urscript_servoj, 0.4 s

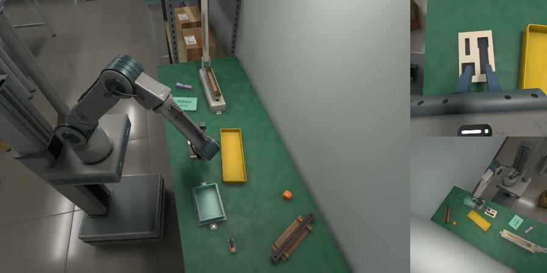R joints 13 39 -5 102 41 64 36, 534 -15 70, -9 60 -80, 99 16 1, 24. Torso joints 495. Base. Camera 520 -584 888, 4 61 -79, 100 -6 0
servoj([0.2190, 0.6808, -0.0957, 1.7874, 0.7147, 1.1235, 0.6343])
rq_move(199)
set_torso([0.495])
set_base([0.000, 0.000, 0.0000])

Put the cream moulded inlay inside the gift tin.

servoj([0.2088, 0.7004, -0.0871, 1.8147, 0.7339, 1.0786, 0.6249])
set_base([0.000, 0.000, -0.0001])
